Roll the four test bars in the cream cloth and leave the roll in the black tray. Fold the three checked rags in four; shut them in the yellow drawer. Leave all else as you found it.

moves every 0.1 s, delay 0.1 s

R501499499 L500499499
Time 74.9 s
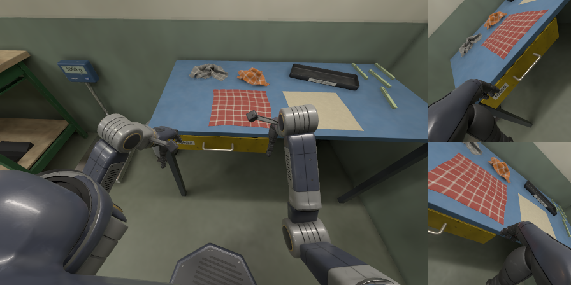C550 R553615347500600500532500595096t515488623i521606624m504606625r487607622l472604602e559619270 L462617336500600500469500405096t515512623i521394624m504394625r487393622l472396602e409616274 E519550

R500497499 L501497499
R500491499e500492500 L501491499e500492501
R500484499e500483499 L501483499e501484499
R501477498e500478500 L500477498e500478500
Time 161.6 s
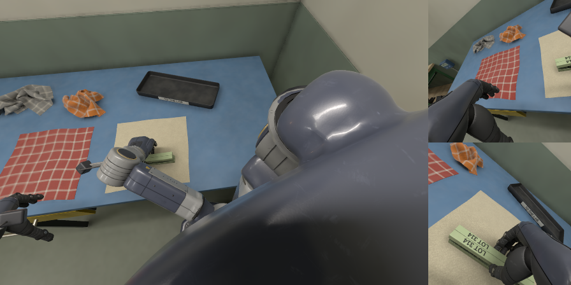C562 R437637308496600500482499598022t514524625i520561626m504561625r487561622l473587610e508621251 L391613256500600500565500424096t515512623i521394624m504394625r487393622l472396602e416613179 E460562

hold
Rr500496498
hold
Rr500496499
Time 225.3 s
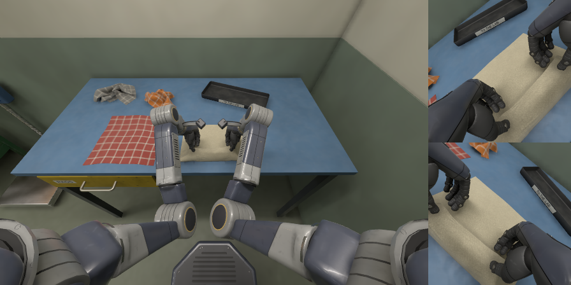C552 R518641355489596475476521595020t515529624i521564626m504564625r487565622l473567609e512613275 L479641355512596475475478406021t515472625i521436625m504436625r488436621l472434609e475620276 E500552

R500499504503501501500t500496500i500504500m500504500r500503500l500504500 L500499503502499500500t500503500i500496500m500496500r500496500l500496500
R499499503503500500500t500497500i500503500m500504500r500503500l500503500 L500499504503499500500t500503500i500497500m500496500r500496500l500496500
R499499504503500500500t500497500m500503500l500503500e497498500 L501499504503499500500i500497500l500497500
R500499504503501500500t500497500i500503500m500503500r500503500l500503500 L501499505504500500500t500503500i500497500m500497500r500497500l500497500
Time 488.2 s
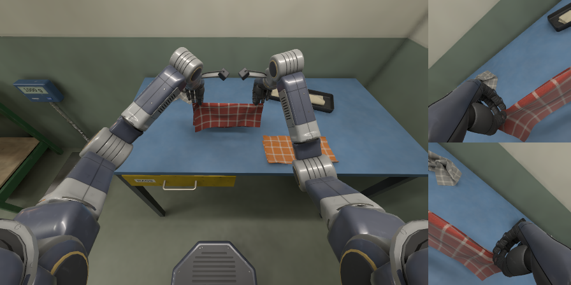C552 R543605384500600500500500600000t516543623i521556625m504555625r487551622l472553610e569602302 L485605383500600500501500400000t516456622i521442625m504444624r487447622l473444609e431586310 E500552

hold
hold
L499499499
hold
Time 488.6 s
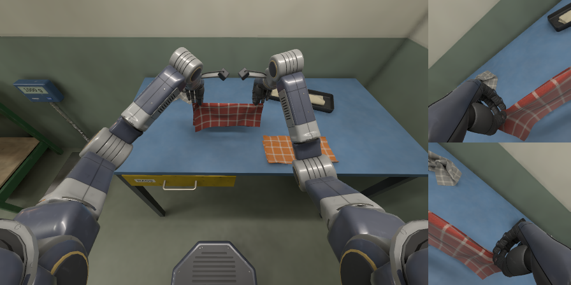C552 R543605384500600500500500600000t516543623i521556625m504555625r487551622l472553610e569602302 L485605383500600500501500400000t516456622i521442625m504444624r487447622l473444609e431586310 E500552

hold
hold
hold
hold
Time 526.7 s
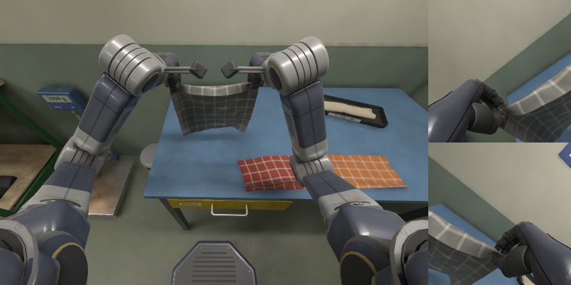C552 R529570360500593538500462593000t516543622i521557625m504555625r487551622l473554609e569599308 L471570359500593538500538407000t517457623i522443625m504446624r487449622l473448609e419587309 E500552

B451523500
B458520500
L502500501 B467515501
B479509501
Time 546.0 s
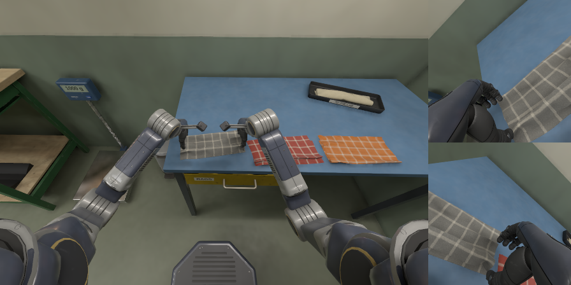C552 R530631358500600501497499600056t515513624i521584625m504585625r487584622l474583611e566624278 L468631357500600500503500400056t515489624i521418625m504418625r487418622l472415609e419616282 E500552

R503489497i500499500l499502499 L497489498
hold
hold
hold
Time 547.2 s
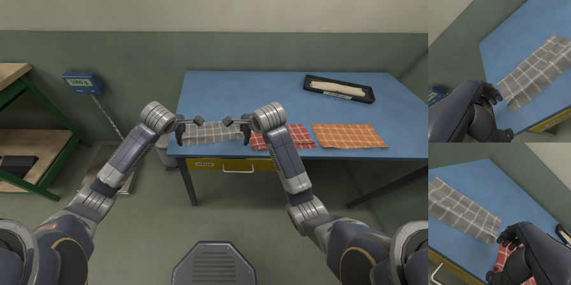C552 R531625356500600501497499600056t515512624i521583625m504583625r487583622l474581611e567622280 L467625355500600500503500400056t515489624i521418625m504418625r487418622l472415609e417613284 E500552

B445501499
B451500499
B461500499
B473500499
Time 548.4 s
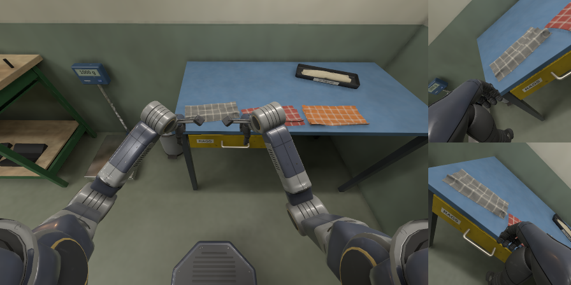C552 R531625356500600500497500600056t515512624i521583625m504583625r487583622l474581611e567622280 L467625356500600500503500400056t515489624i521418625m504418625r487418622l472415609e417613284 E500552

hold
hold
R500502499501500500500t500501500i500499500m500499500r500499500l499505498
R499514499507501500500t500502500r500497500l499500498
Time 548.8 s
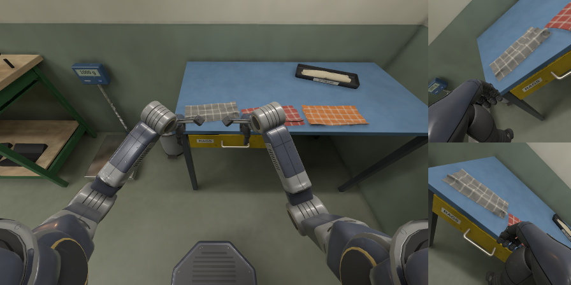C552 R531625357500600500497500600056t515512624i521583625m504583625r487583622l474581611e567622280 L467625356500600500503500400056t515489624i521418625m504418625r487418622l472415609e417613284 E500552

R498527500512501500500t500507500i500496500m500498500r500495500l499497498
R497531500515501500500t500505500i500495500m500495500r500495500l499501498
R497530501515501500500t500504500i500495500m500491500r500495500l499495499
R497528502515501500500t500504500i500495500m500495500r500495500l500496500
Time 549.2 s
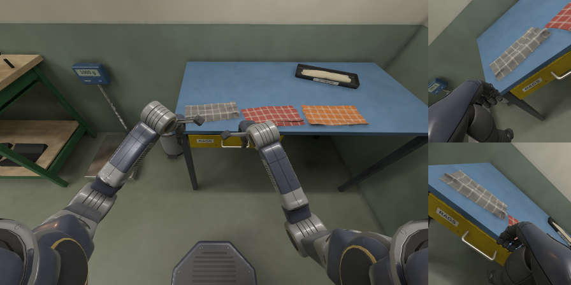C552 R530635358500599516498484599048t515516624i521579625m504580625r487578622l473580609e564629266 L467625356500600500503500400056t515489624i521418625m504418625r487418622l472415609e417613284 E500552

R498526503515501500500t500504500i500495500m500495500r500495500l500495500
R498524504513501500500t500504500i500495500m500496500r500496500l500496500
R498522505510501500500t500504500i500495500m500495500r500497500l500496500
R499520506509501500500t500501500i500499500m499500500r500498500
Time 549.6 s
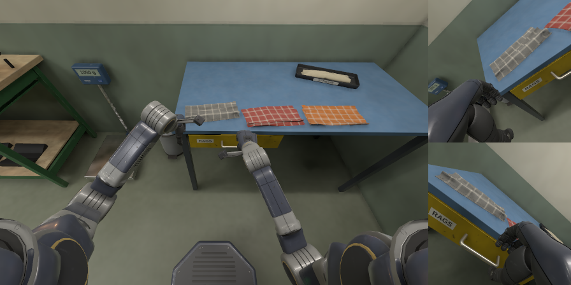C552 R529647360500593536500464593037t515521624i521573625m504572625r487572622l472575609e559633249 L467625356500600500503500400056t515489624i521418625m504418625r487418622l472415609e417613285 E500552

R499519507509500500500t500506499i500496500m500499500r500498500l500497500
R499518508509500500500t500501500i500499500l500498500
R499517508509501500500t500506499i500496499m500497499r500498500l500498500
R499514509509501500500t500501500i500499500m500497500
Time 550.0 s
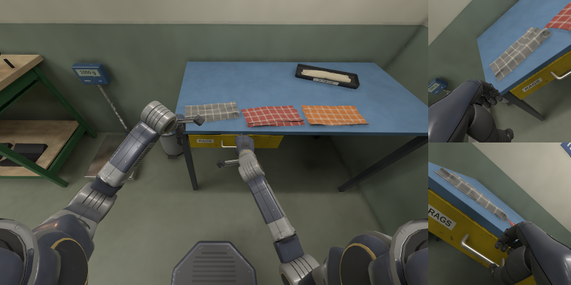C552 R528655364501588548500452588030t515525624i521569625m504570625r487569622l473571609e557633244 L467625356500600500503500400056t515489624i521418625m504418625r487418622l472415609e417613284 E500552

R500512509508500500500t500504500i500497500m500499500
R500507506505500500500t500499500i500500501m500499500
Rt500505499i500497499
Rt499499500i500501500m500499500
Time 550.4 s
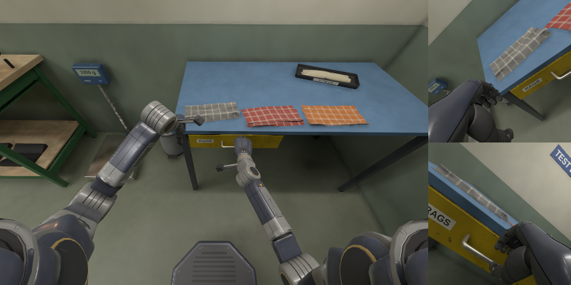C552 R528661368501582557501443582025t516528624i521566625m504568625r487568622l473570609e557633244 L467625356500600500503500400056t515489624i521418625m504418625r487418622l472415609e417613284 E500552

hold
hold
hold
R500503501
R500506503i500499500r500499500l500499500
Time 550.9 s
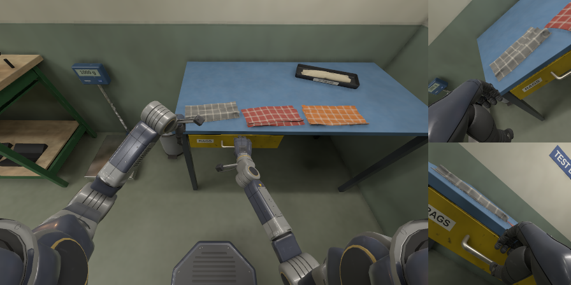C552 R528661368501582557501443582025t515527624i521567625m504567625r487568622l473570609e557633245 L467625356500600500503500400056t515489624i521418625m504418625r487418622l472415609e417613284 E500552

R500507504t501504499i500497499m500499500
R499507504t500499500i500499500m500501500l500499500
R499506505t500503500i500498500m500499500
R500507505t501507499i500497500m500498500
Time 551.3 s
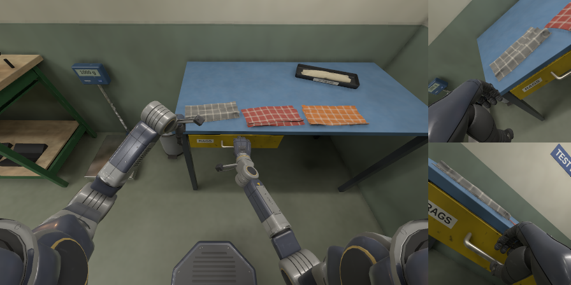C552 R527664370501582557501443582023t515529624i521565625m504567625r487567622l473569609e558633247 L467625356500600500503500400056t515489624i521418625m504418625r487418622l472415609e417613284 E500552

R500508504t501512497i500494498m500496499
R500507505t500497501i500502500m500500501
R500507505m500501501
R499508505
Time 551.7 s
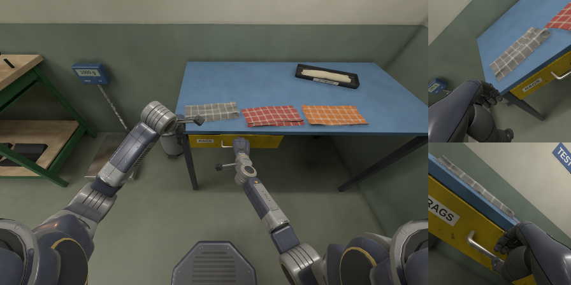C552 R527667373501582557501443582013t516536622i521562624m504565625r487567622l473569609e558633250 L467625356500600500503500400056t515489624i521418625m504418625r487418622l472415609e417613284 E500552

R500508505m500501500
R501507505
R500504502
R500501500
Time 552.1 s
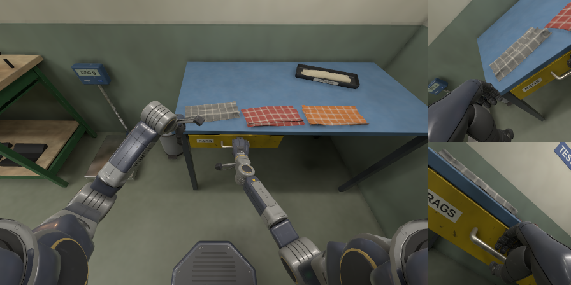C552 R527671376501582557501443582023t515528625i521566625m504566626r487567622l473569609e559632254 L467625356500600500503500400056t515489624i521418625m504418625r487418622l472415609e417613284 E500552

hold
hold
Rt500505500i500497500m500495500r500496500l500496500
Rt500506500i500496500m500494500r500495500l500495500
Ri500496500m500494500r500495500l500495500
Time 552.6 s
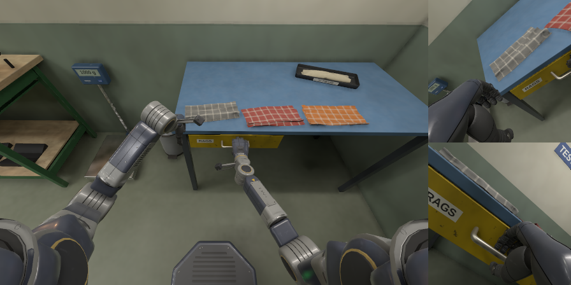C552 R527671376501582557501443582022t515529625i521565625m504565626r487566622l473568609e559632254 L467625356500600500503500400056t515489624i521418625m504418625r487418622l472415609e417613284 E500552

Rt500505499i500496500m500494499r500495500l500495500
Rt500505500i500496500m500494500r500495500l500495500
Ri500496500m500495500r500495500l500495500
Rt500503500i500495500m500495500r500495500l500495500
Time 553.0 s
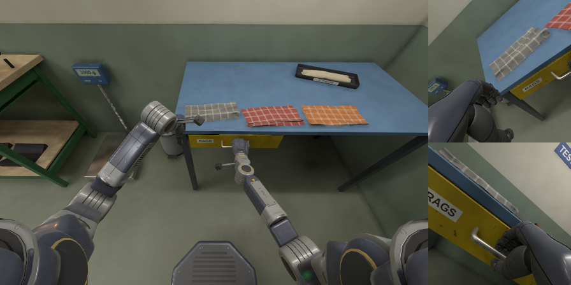C552 R527671376501582557501443582008t515536624i521560625m504557625r487559622l473561609e559632254 L467625356500600500503500400056t515489624i521418625m504418625r487418622l472415609e417613284 E500552

Rt500505500i500495500m500495500r500499500l500495500
Rt500502500i500495500m500499500r500500499l500495500
Rt500500499i500495500m500500499l500500499
Rt501509497i500496498m500496498r500498499l500498499
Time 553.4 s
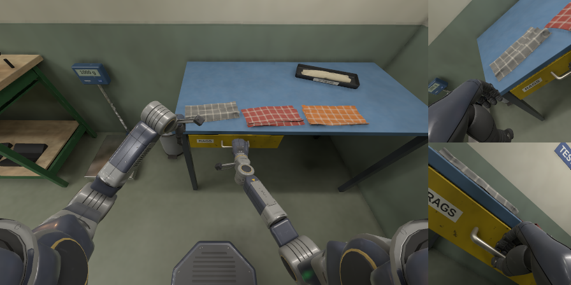C552 R527671376501582557501443582002t515538625i521555626m504553626r487558622l472556610e559632254 L467625356500600500503500400056t515489624i521418625m504418625r487418622l472415609e417613284 E500552

Rt502522492i499490496m500492497
Rt504532485i499485492m501490495r501496499l501498500
Rt504533483i499484492m501490495r501495498l501497499
Rt504531484i499484492
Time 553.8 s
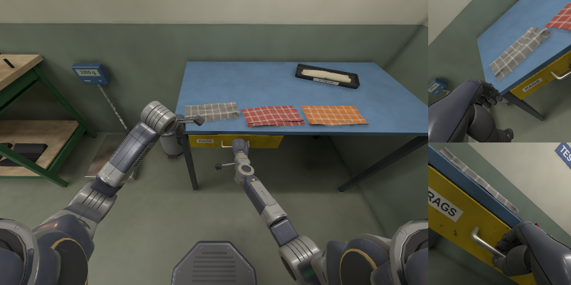C552 R527672376501582557501443582000t515541624i521553625m504551625r487557621l472557609e559632254 L467625356500600500503500400056t515489624i521418625m504418625r487418622l472415609e417613284 E500552

hold
Rm500492496
Rm500494496
hold
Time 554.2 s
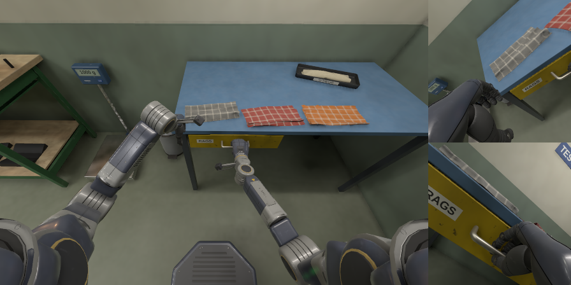C552 R527672376502582557501443582000t517541624i528551624m504549624r488556621l474557609e559632254 L467625356500600500503500400056t515489624i521418625m504418625r487418622l472415609e417613284 E500552

Ri492485493
hold
hold
hold
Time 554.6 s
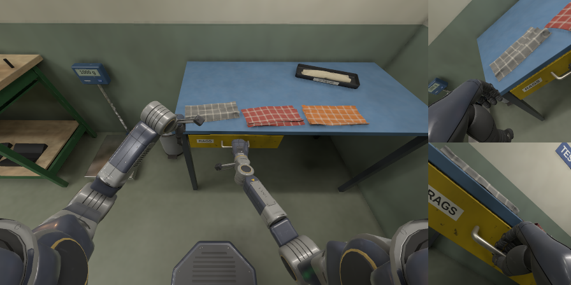C552 R527672376502582557500443582000t515542623i522553625m503550625r487556621l472557609e559632254 L467625356500600500503500400056t515489624i521418625m504418625r487418622l472415609e417613284 E500552

R500497497
R500497495
R500496494
R500496492m502492496l502496499
R500496490
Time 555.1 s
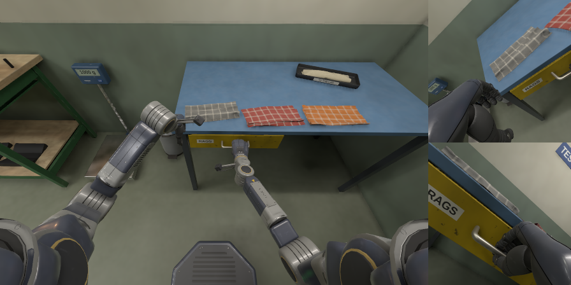C552 R527672375502582557500443582000t515542623i521553625m503551625r487557621l472558609e559632253 L467625356500600500503500400056t515489624i521418625m504418625r487418622l472415609e417613284 E500552

R500496488
R500496485t504529484i498483492r501496498l500497499
R499496482
R500496481
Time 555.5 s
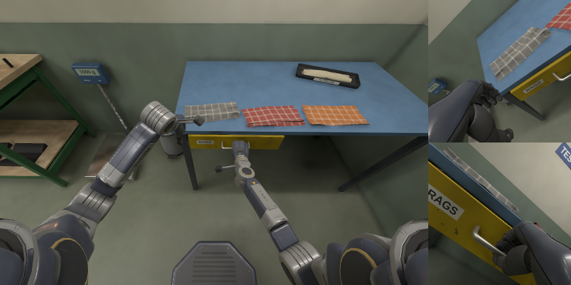C552 R527672372502582557500443582000t515543623i520554625m504551625r487557621l472559609e558633249 L467625355500600500503500400056t515489624i521418625m504418625r487418622l472415609e417613283 E500552

R500496482
R501496483r500498499l501498500
R501496482
R501496482
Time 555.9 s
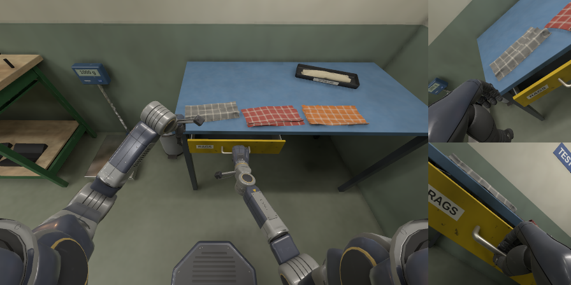C552 R527672365502582557500443582000t514543623i517553625m504550625r488557621l472559609e556633243 L467625356500600500503500400056t515489624i521418625m504418625r487418622l472415609e417613284 E500552

R501495488
R501495495
hold
hold
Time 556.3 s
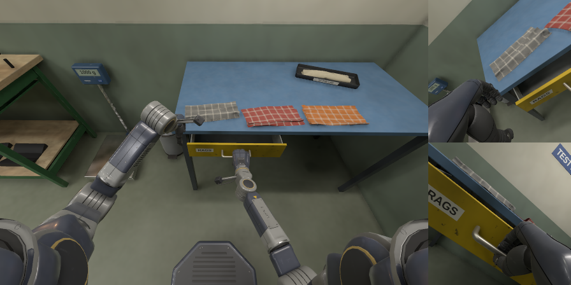C552 R527672361501582557500443582000t514543623i517553624m504550625r488557621l472559610e554633237 L467625356500600500503500400056t515489624i521418625m504418625r487418622l472415609e417613284 E500552

R501496495
R501497490
R501497487
R500497486
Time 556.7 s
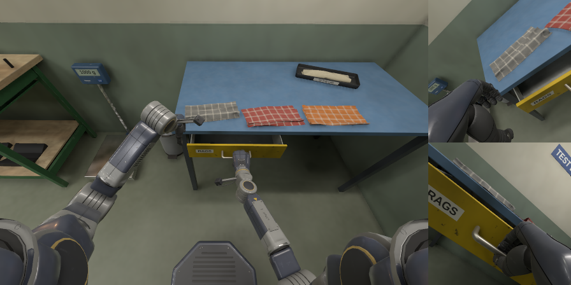C552 R527672358501582557500443582000t514543623i517553624m504550625r488557621l472559610e554633235 L467625356500600500503500400056t515489624i521418625m504418625r487418622l472415609e417613284 E500552

R500498485
R501498485
R500498484
R500498483
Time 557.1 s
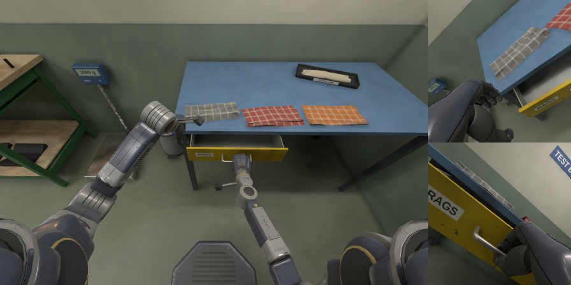C552 R527672353501582557500443582000t514543623i517553624m504550625r488557621l472559610e552632230 L467625356500600500503500400056t515489624i521418625m504418625r487418622l472415609e417613284 E500552

R500498481e489495481
R500498479i502483492m500494496r500499500l501496499e489494480
R500498478
R500498478i500486494m500494497l500496499
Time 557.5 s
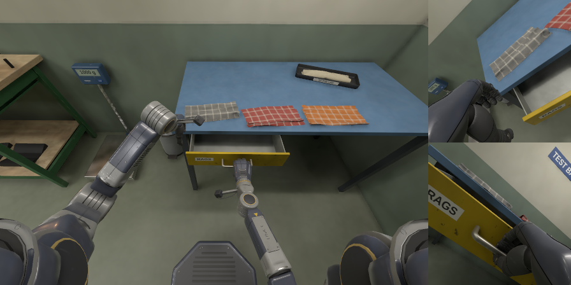C552 R527672346502582557501443582000t516543623i524552625m504550625r488557621l473559610e548630222 L467625356500600500503500400056t515489624i521418625m504418625r487418622l472415609e417613284 E500552

R498498478t503530484i494493497r500498499
R498498478r500497499
R499498479i496489495
R499498480t504528485i497486494l500495499
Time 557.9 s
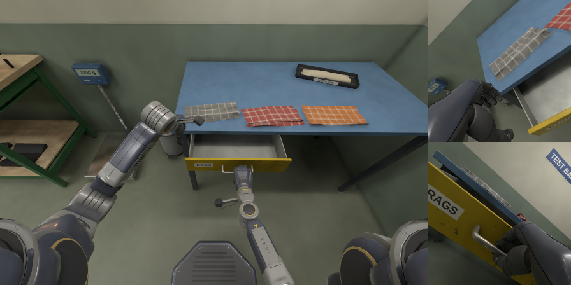C552 R527673338502582557500443582000t515544623i522554625m504550625r487557621l472560610e547627214 L467625356500600500503500400056t515489624i521418625m504418625r487418622l472415609e417613284 E500552

R499498481
R500498483
R500498485i500485493r501497499
R500497486
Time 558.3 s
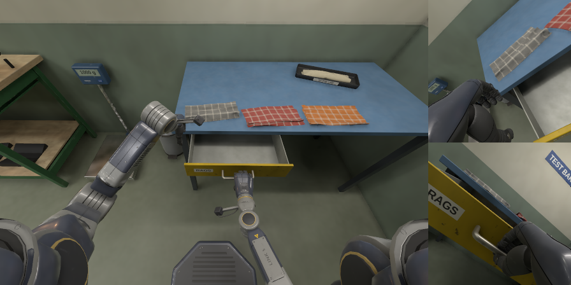C552 R527673331501582557500443582000t514544623i520554625m504550625r487556621l471560610e549625209 L467625356500600500503500400056t515489624i521418625m504418625r487418622l472415609e417613284 E500552

R500497487
R499497487i497488495l501495499
R499498488
R499498488
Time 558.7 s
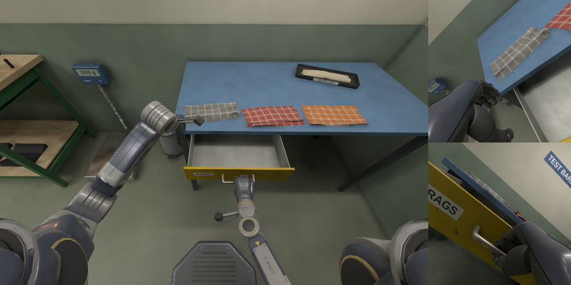C552 R527673326502582557500443582000t515544623i521553625m504549625r488556621l472560610e551623205 L467625356500600500503500400056t515489624i521418625m504418625r487418622l472415609e417613284 E500552

R500497488i499485493r500497499l502494498
R500497489e500495492
R500498490e500496493
R500498491m501495497l501496499e502496495
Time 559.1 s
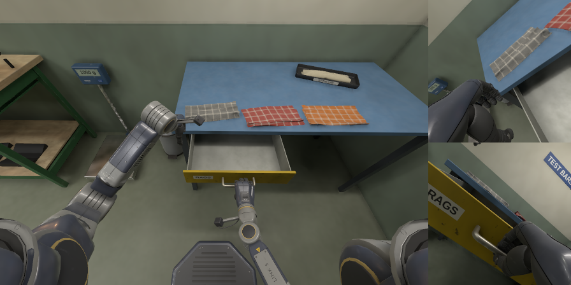C552 R526673322501582557500443582000t514544623i519553625m504549625r488556621l472560609e553621202 L467625356500600500503500400056t515489624i521418625m504418625r487418622l472415609e417613284 E500552

R500497492e502497495
R500497493e501497496
R500498495e500498497
Re499499498
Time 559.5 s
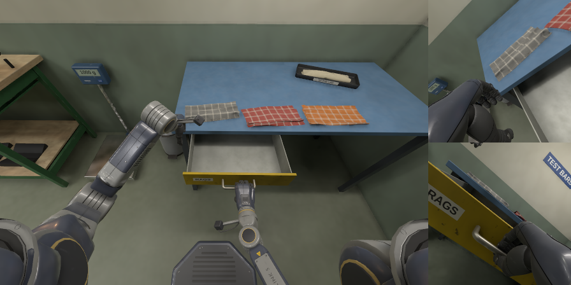C552 R526673320501582557500443582000t514544623i519553624m504549625r488556621l472560609e554620201 L467625356500600500503500400056t515489624i521418625m504418625r487418622l472415609e417613284 E500552

hold
hold
R500497495
R500497491
R500497490
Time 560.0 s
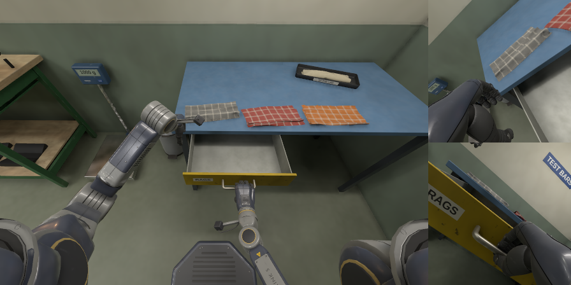C552 R526673320501582557500443582000t514544623i519553625m504550625r488556621l472560609e554620200 L467625356500600500503500400056t515489624i521418625m504418625r487418622l472415609e417613284 E500552

R500497490
R500497491
R500497491
R500497491
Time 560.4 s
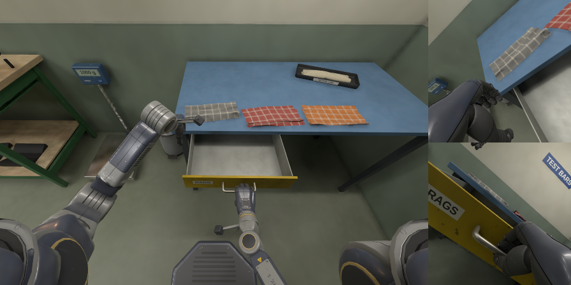C552 R526673316501582557500443582000t514544623i519553625m504549625r488556621l472560609e556618198 L467625356500600500503500400056t515489624i521418625m504418625r487418622l472415609e417613284 E500552

R500498491
hold
R500497496
hold
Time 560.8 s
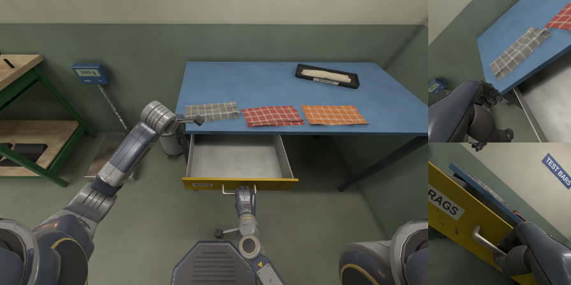C552 R526673314501582557500443582000t514544623i519553625m504549625r488556621l472560609e557617197 L467625356500600500503500400056t515489624i521418625m504418625r487418622l472415609e417613285 E500552

hold
Rt504522490i501488495m500497498l502496499
R500496499t501508498i501496499m500499500r500499500l501499500
Rt500499500i499501500m500501500r500501500l500501500
Rt500499500i499502500m500502500r500503500l500503500
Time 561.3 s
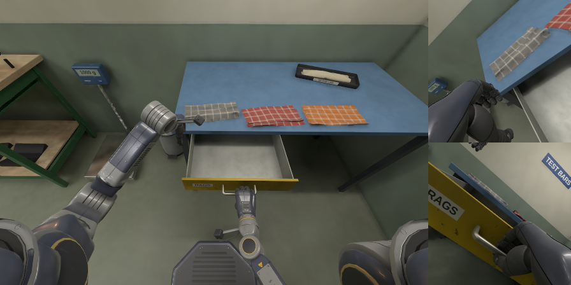C552 R526672314501582557500443582000t514543623i520553625m504550625r488556621l472560609e557617197 L467625356500600500503500400056t515489624i521418625m504418625r487418622l472415609e417613285 E500552

Rt500498499i499503500m500503500r500504500
Rt500499499i499504500m500504500r500504500l500505500
Rt501489499i500512500m500519501r500509500l500511500
Rt501486500i501510500m500513499l500507500
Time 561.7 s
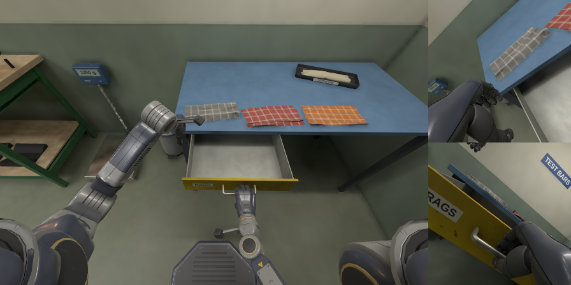C552 R526672314501582557501443582002t514538624i519557625m504554625r487560622l472563609e557617197 L467625356500600500503500400056t515489624i521418625m504418625r487418622l472415609e417613285 E500552

Rm500509500
Rt500496501i502502501r500502500
Ri501501501r500501500
R500497495i501501500
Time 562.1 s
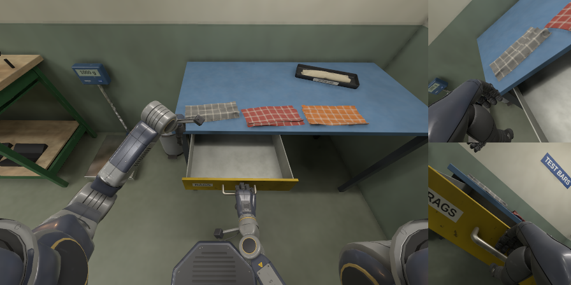C552 R526672314501582557501443582027t515525624i520567625m504567625r487567621l472571609e557617197 L467625357500600500503500400056t515489624i521418625m504418625r487418622l472415609e417613285 E500552

R500494492m500501500r500501500
R501491491
R501490491i500501500
R500488493t500499500e496492491
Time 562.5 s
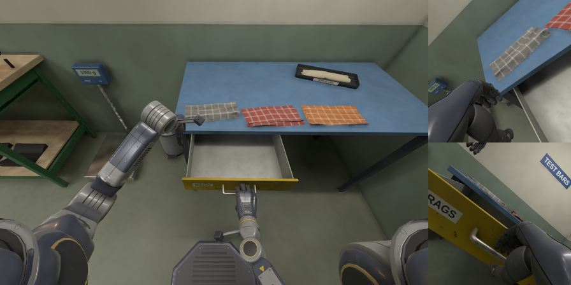C552 R526669311501582557501443582027t515526624i521568625m504568626r487568621l472571609e558615195 L467625357500600500503500400056t515489624i521418625m504418625r487418622l472415609e417613285 E500552

R500488495t500498500i500502500m500502500r500502500l500502500e493492491
R501487497498498500500
R501486498496497500500m500501500
R501490499497498500500e489494494
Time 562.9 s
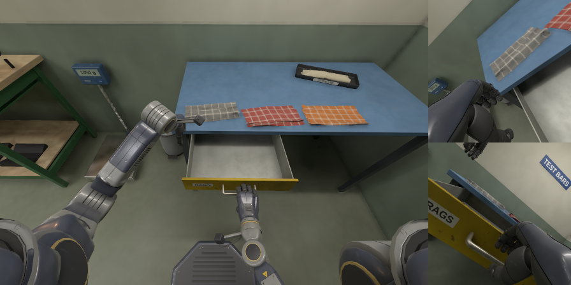C552 R526664309500583556500444583030t515524624i521569625m504570626r487570622l472572609e554611190 L467625357500600500503500400056t515489624i521418625m504418625r487418622l472415609e417613285 E500552

R500496499e509501501
Re519505504
Re520505505
R501498499t500499500i500501500m500501500r500501500l500501500e515503504
